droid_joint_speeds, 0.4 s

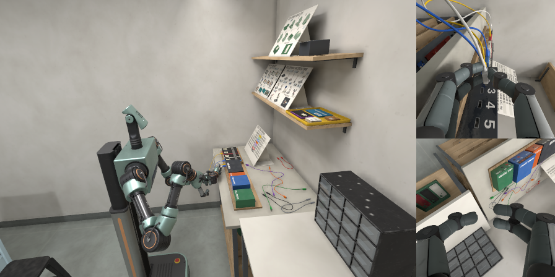R joints 31 51 139 76 -101 -16, 450 -230 1147, 52 37 -77, 20 82 53, 21, tips 0 -20 130, 12 19 131, -12 18 130. L joints 15 3 73 -81 -69 -95, 576 478 877, 34 93 -12, 12 8 99, 2, tips 0 9 146, 12 -10 147, -12 -9 147. Torso joints 701. Base. Camera 426 -1212 1800, 4 93 -35, 99 -7 -8

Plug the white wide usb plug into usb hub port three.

[0.00, 0.00, 0.00, 0.00, 0.00, 0.00, 0.83, 0.000, 0.000, 0.000, 0.000, 0.000, 0.000, 0.000, 0.000, 0.000, 0.13, 0.00, -0.22, -0.03, 0.01, 0.02, 1.00, 0.000, 0.000, 0.000, 0.000, 0.000, 0.000, 0.000, 0.000, 0.000, 0.000, 0.000, 0.000, 0.000]
